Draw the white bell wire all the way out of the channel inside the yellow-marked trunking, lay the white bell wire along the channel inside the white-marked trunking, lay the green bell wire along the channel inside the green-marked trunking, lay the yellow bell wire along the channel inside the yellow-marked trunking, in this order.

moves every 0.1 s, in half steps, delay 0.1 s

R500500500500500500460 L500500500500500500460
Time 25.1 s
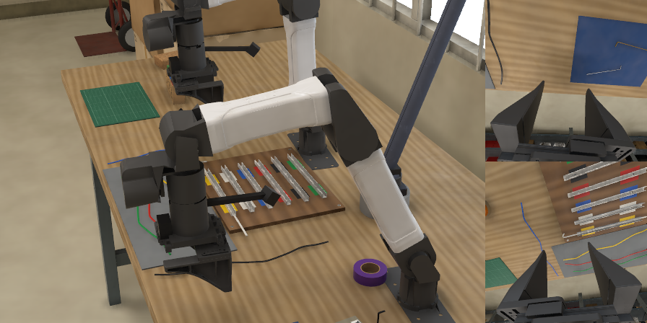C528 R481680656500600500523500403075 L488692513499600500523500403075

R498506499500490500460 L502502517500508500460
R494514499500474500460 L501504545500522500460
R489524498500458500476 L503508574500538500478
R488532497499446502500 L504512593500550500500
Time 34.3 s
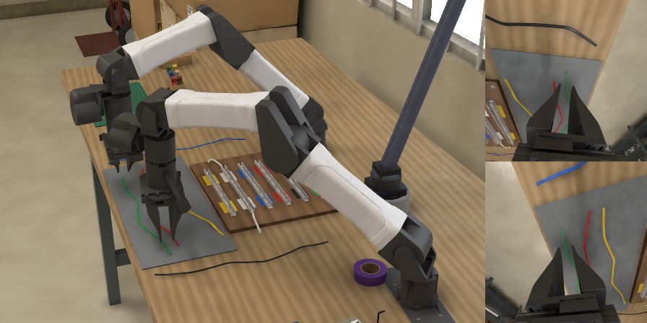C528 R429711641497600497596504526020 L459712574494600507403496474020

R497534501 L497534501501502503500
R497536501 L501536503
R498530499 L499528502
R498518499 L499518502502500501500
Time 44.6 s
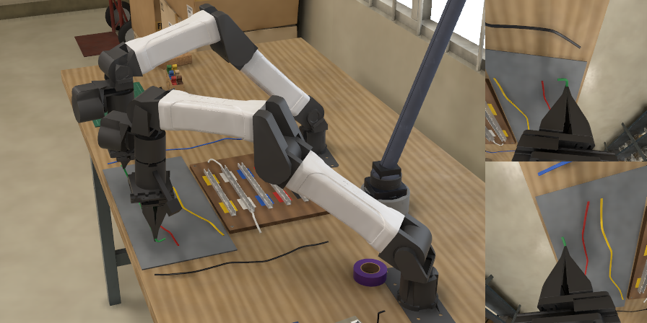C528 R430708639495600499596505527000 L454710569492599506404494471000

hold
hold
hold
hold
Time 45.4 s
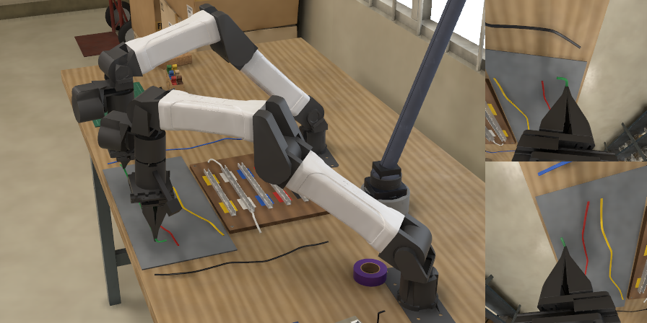C528 R430708639495600499596505527000 L454710569492599506404494471000

R532480584533508503500 L589482450
R556480591533510499500 L613482462465494480500
R568482593533512496500 L621482471
R581484596531512495500 L630486484466494483500
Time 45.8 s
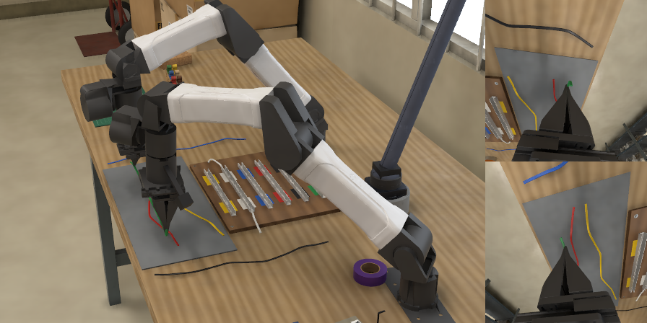C528 R437707642499600501597501525000 L462709572494600506404496471000

R585486596531512495500 L635488491
R589488594529510494500 L634488493468496484500
R590492592528510491500 L632486492
R592490593526510492500 L632484492467496485500
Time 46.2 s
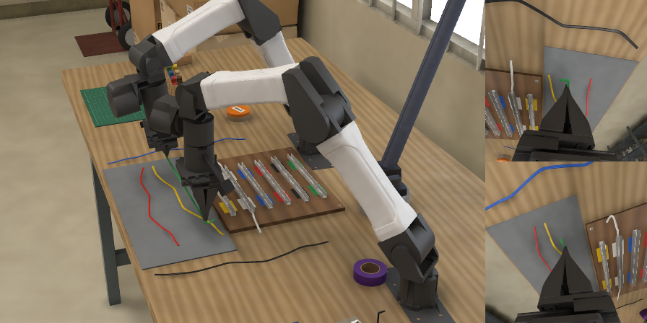C528 R456707651509600504598491518000 L480708583496600506405498470000

R591490590526508492500 L630484492
R594492590526508492500 L626486495468496488500
R593494587526508492500 L622488497
R592498584524506491500 L620490501469498489500
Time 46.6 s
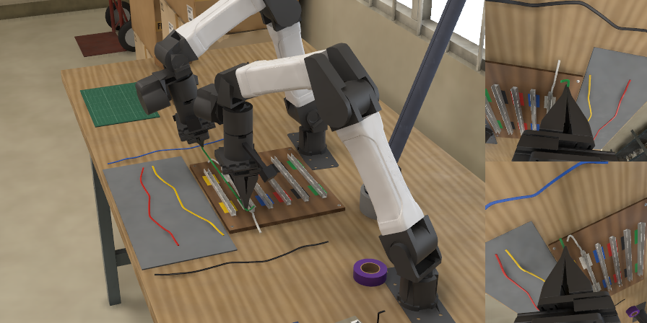C528 R476707661520598506597480510000 L500707593499600506405501468000

R592500580524506491500 L616490503471498490500
R593502575522506490500 L617492506473498491500
R591502570519504491500 L614494507475498492500
R585504564518504492500 L607496507476498493500
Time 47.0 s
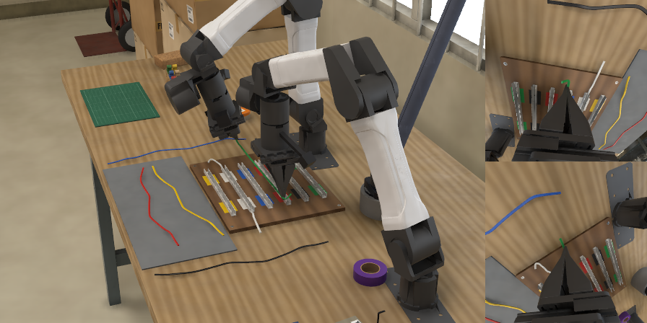C528 R495708671530595509595470502000 L519708604502600503406503467000

R578504557518504492500 L596498506
R567506551516502493500 L585502501480498495500
R554508543515500495500 L571504498
R531512534513500498500 L548508486
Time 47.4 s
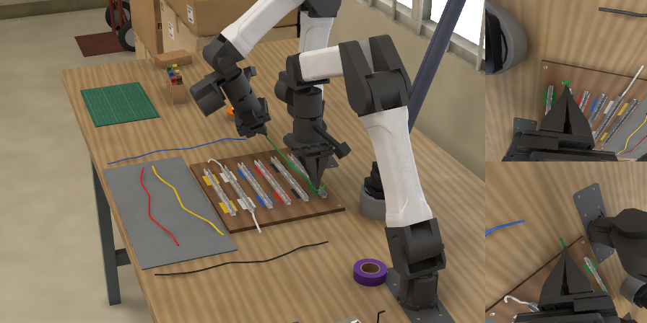C528 R512709679538592511592462495000 L536709612504600500406503466000

R508514526 L526512476
R495510520510496503500 L511508469
L509502468486500496500
hold
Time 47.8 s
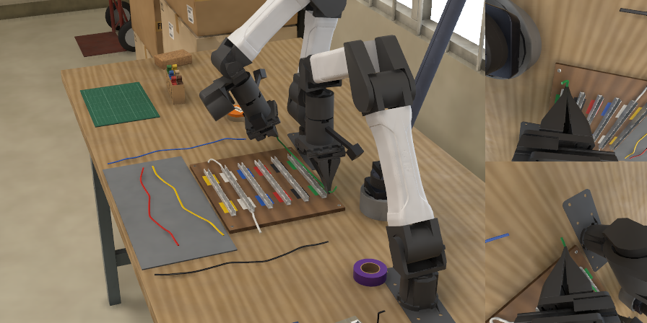C528 R517712681541591512591460493000 L541711614503600499406503466000

hold
R499498518 L510498467
R505500519 L510500467
R503504518 L510502467
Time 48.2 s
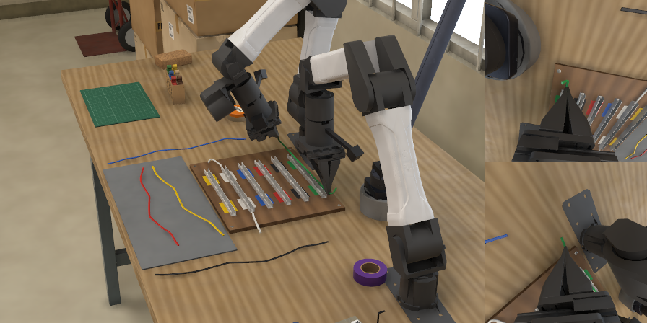C528 R518712681541591512591460493000 L541712614503600499406503466000

R499508518 L510506467
R494512518 L510512467
R494514515 L510514467
R494514510506496501500 L509512473488500497500
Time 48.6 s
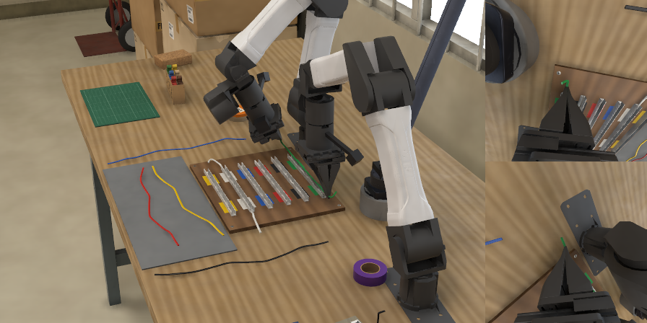C528 R519715681541591512591460493000 L541714614503600499406503466000

R496510507504498500500 L506510478490500497500
R496504507
R496502507 L507500481492500498500
hold
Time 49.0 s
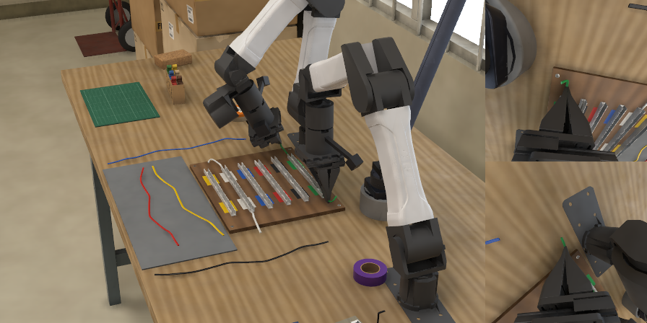C528 R519717681541590511591459493000 L541716614503600499406503466000

hold
hold
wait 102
R497498510503498502520 L507498481490500497520
hold
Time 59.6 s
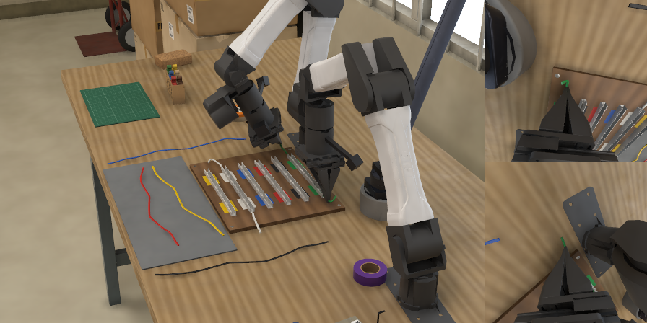C528 R519717681541590512591459493001 L541716614503600499406503466004

R497500505
R498500503 L501500494
hold
R494488503 L500488496
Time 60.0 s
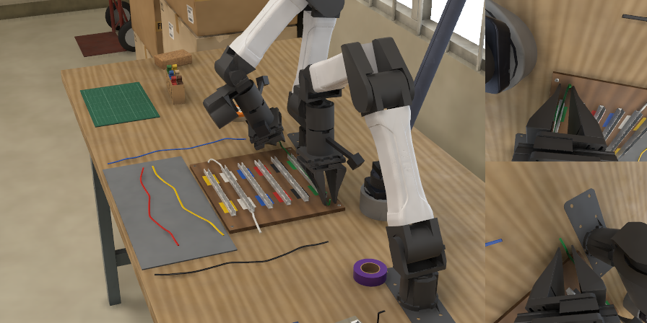C528 R519717682540591513591460493020 L542716612504600496406503466020

R484472500 L500472496
R461460491497496505500 L482458492499498502500
R434456482494492510500 L459452483501494503500
R411462471491488516500 L433458477503492502500
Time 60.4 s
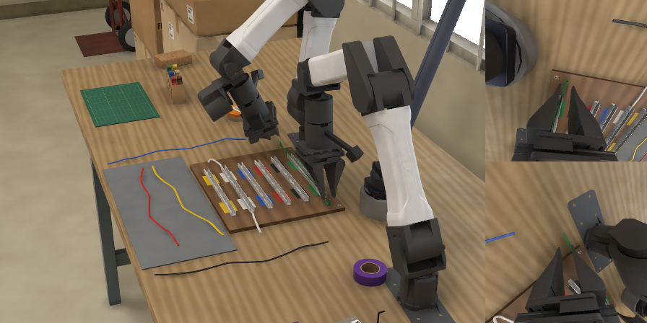C528 R514712681538592513592462495020 L540711611504600495406502465020

R397470463488488516500 L414468473503492502500
R388478458487486518500 L401478467505492503500
R382482452487484518500 L396486464503492502500
R379488445489484519500 L394492463503490502500
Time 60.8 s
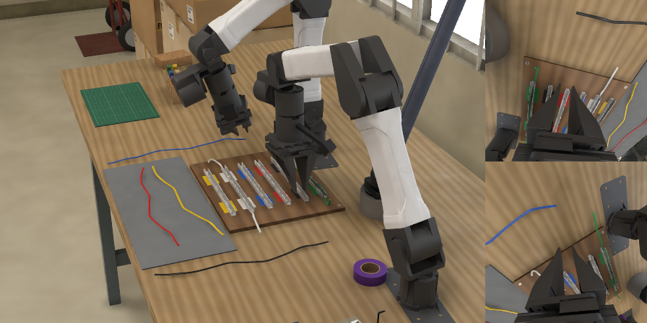C528 R494706674526596508596473506020 L523705606503600499408502460020

R377492442488486521500 L393498465503490502500
R376498443488486521500 L391504464503490502500
R373502444488484521500 L391508461503490502500
R378506447491484520500 L397512463503492502500
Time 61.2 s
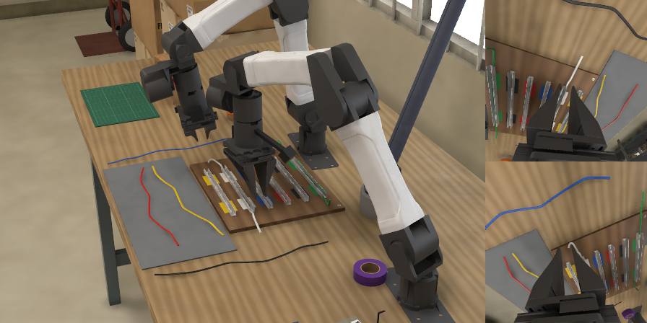C528 R470705663512599503598488517020 L503705599501600502411502454020

R389510449492486518500 L406514466502492501500
R405518456493488517500 L422522471502492501500
R421528465494488515500 L438530475503494499500
R450530478 L462530482
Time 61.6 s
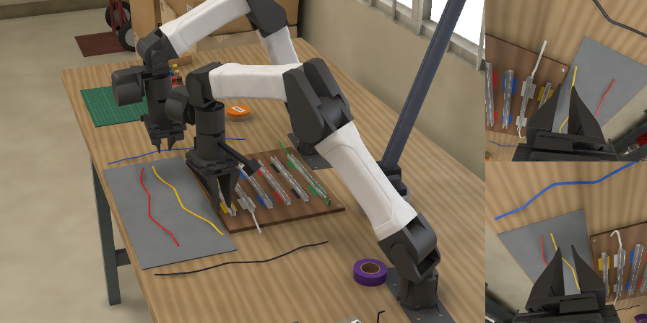C528 R449708655500600498597501525020 L485708594499600504414501449020

R478526490498496503500 L483526493500498500500
R495516497 L497516498
L500510500
hold
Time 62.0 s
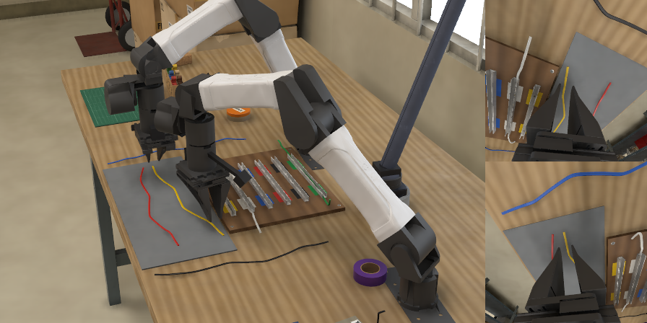C528 R445712653497600497596504528020 L482712592499600504414501448020

hold
R501520498 L501518503
R501536498 L501534505500502500500
R501538498 L500536504
R501528498 L501528503
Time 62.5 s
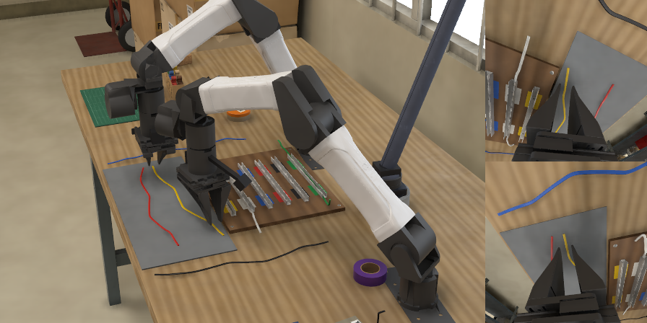C528 R445715653497600497596504528020 L482715593499600504414501449020

R500516500 L499516502
R498508499 L500510500
R499506497499498502480 L500510500501500498480
hold
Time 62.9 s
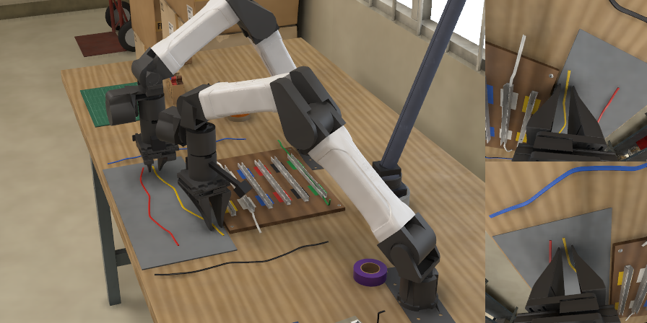C528 R445718653497600497596504528020 L482718593499600504414501449020

L499508502500500500500
hold
L500506500
R499494502500500500500 L501496498
R495482509503500502500 L505482491497500498500
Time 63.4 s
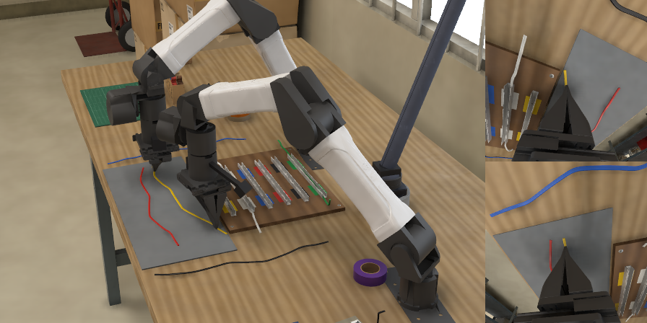C528 R445718653496600497596505528000 L482718593499600504414502449000

R486464524512500507500 L515466474488500493500
R476450541521500512500 L525454457479500488500
R467446557529502517500 L537450441471500483500
R460448569535502523500 L551454425461500475500
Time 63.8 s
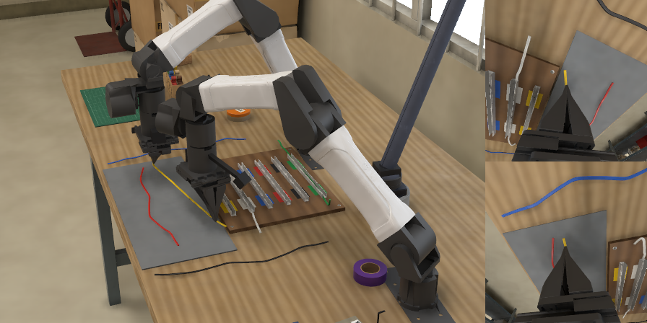C528 R444712655495600500596505529000 L482712592499600503414501449000

R459460566535504523500 L555466421461500472500
R464468562 L561474420
R466474559
hold
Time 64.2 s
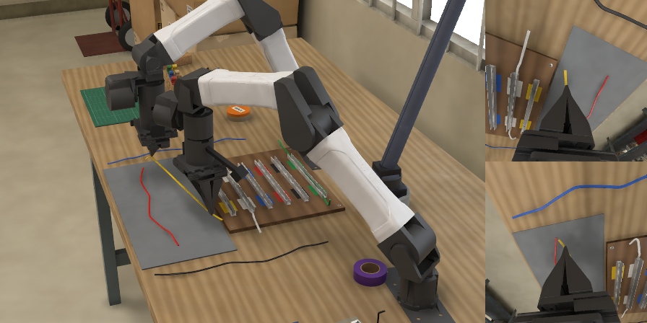C528 R443709657493600503596506529000 L480710592498600502414500449000

hold
R491472559529502517500 L572474424463504472500
R517470558527502513500 L580470431464510474500
R544472556525502512500 L583470442468514476500
R558480548522500510500 L577474452471516478500
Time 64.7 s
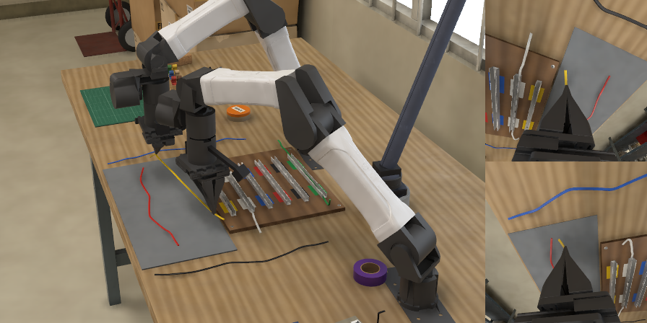C528 R447708658494600502595506529000 L482709593499600502413500451000

R566486541518500508500 L569484462475516483500
R568494535518500506500 L559492470479516488500
R560500533513500505500 L549500475483514493500
R549508531511500504500 L536506477488512497500
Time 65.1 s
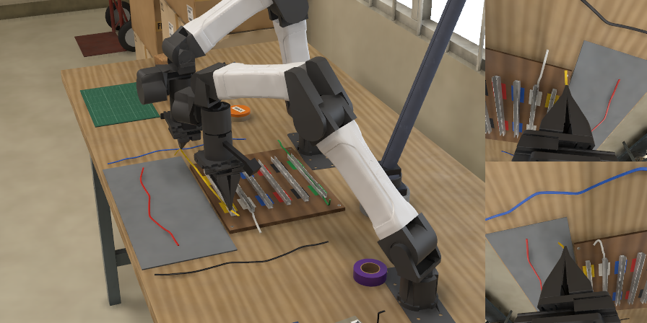C528 R462707660495600503595504530000 L491708593503600499408502461000

R529512526 L522510478
R508514521 L514514476489504498500
R496508519 L510508476
hold
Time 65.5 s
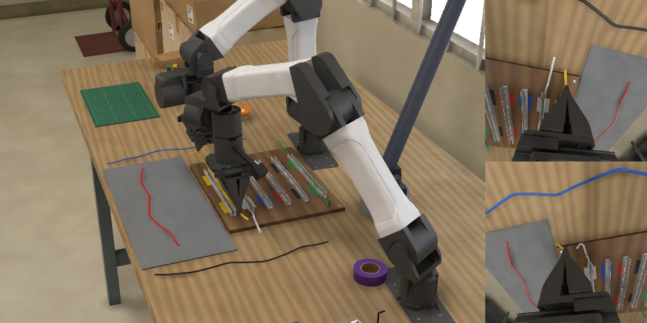C528 R469710661495600503595504530000 L494711593503600499406502466000

R496496519510500503500
R496496519
hold
hold
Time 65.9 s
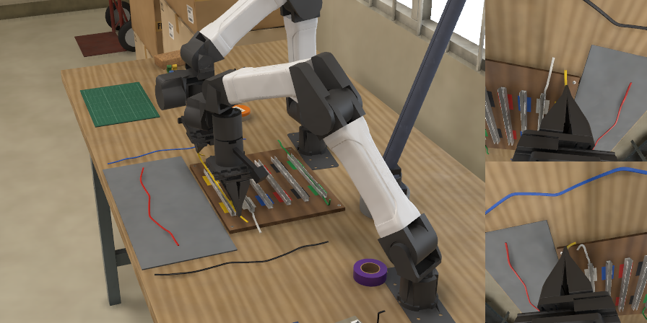C528 R469711662494600503595504531000 L494712593502600499406502466000

hold
hold
hold
hold
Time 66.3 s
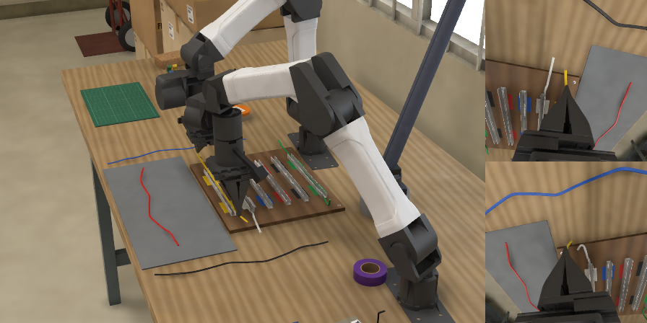C528 R469711662494600503595504531000 L494712593502600499406502466000

hold
hold
hold
hold
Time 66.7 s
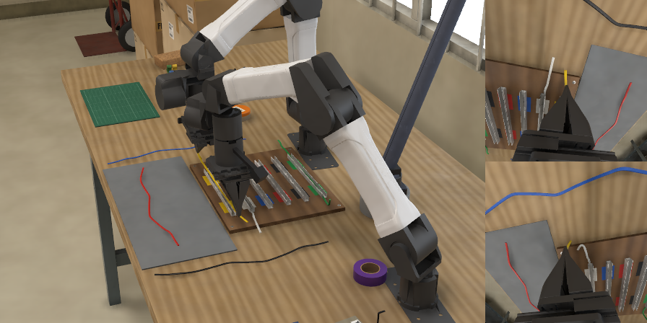C528 R469711662494600503595504531000 L494712593502600499406502466000

hold
hold
hold
hold
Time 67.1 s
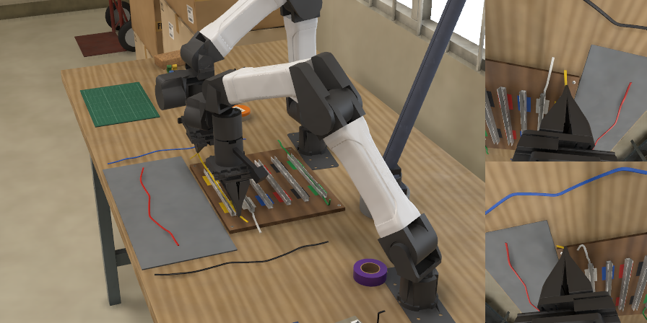C528 R469711662494600503595504531000 L494712593502600499406501466000

hold
hold
hold
hold
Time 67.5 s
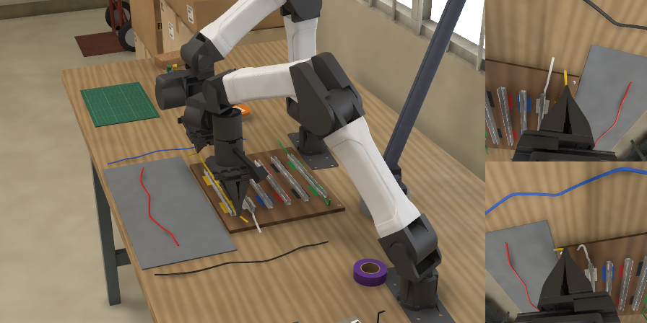C528 R469711662494600503595505531000 L494712593502600499406501466000

hold
hold
hold
hold
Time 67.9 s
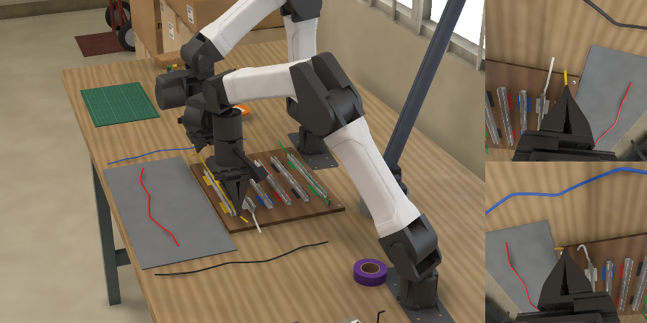C528 R469711662494600503595505531000 L494712593502600499406501466000

hold
hold
hold
R496500519 L511496477
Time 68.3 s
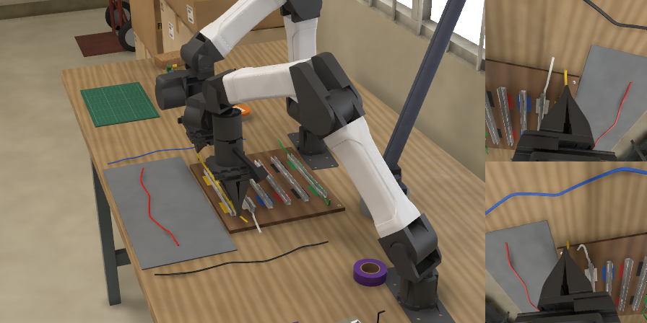C528 R469711662494600503595505531000 L494712593502600499406501466000

R499506518 L513500478
R501512519 L513508478
R500518516 L511516477
R500518512508500502500 L508516482490500497500
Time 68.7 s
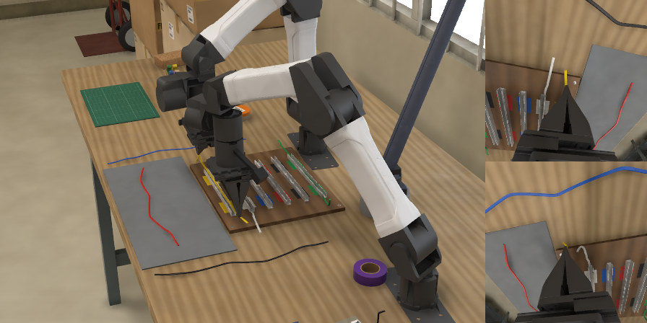C528 R470713662494600503595505531000 L494713593502600499406501466000

R500514504504500500500 L507512488494500499500
R499508506 L506506490
R499504506503502502520 L504504489494500499520
hold
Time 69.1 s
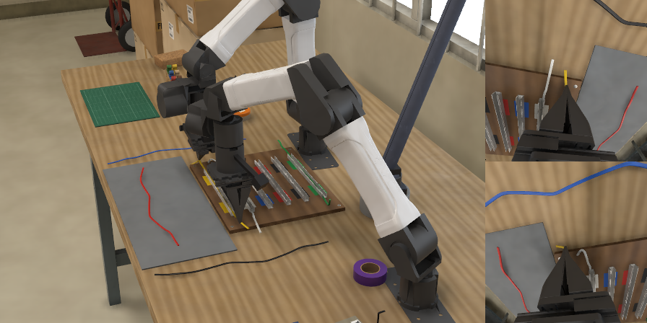C528 R470716662495600503595504531000 L495716594502600499406501466000

hold
R500500507504500500500
hold
hold
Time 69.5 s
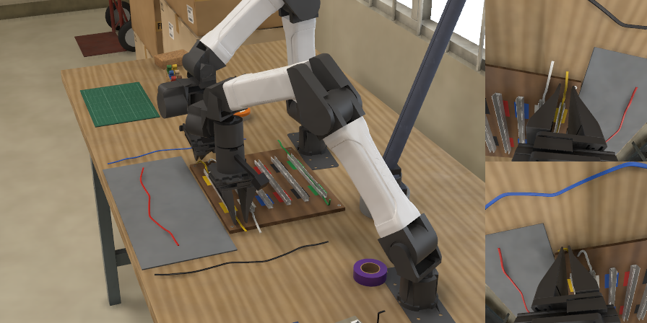C528 R470716662494600504595505530019 L495716593502600498406501466020

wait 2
R501478505 L505476491
R501454505501500498540 L510450487498500499540
R500428507 L516424481
R499414509 L521412475
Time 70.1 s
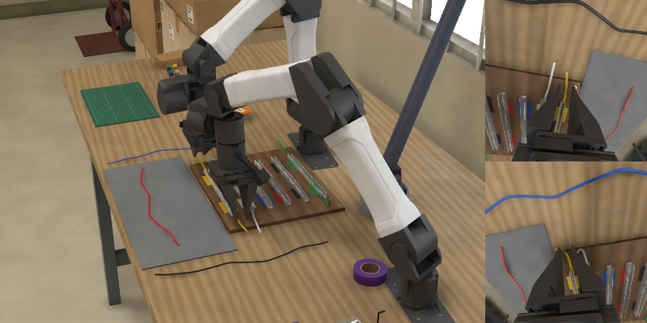C528 R470712662494600504595504530022 L496712592503600497406502466027

R498410508 L525410473
R498416508 L524416475
R498428508 L519430479
R499442506 L512444484499500502500
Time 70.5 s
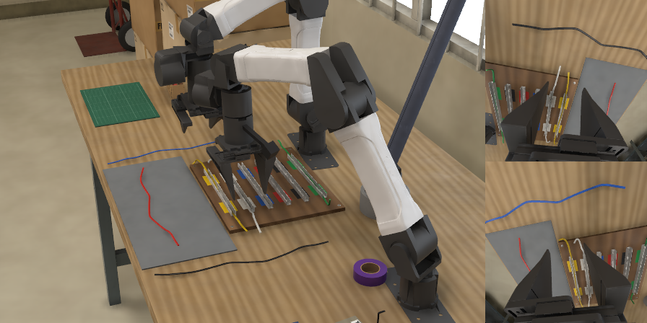C528 R470696664494600504595504530060 L500696587503600497406502466060

R498464503 L506466490
hold
hold
hold
